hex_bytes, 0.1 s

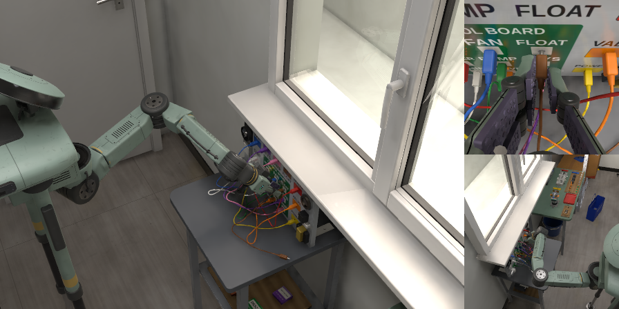R 122 1461 1408, 56 77 30, 47 0 -88, 11. Base. Camera 2361, -1 68 74, 100 1 0

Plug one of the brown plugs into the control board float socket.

80D8028207F7802806FFB800800800
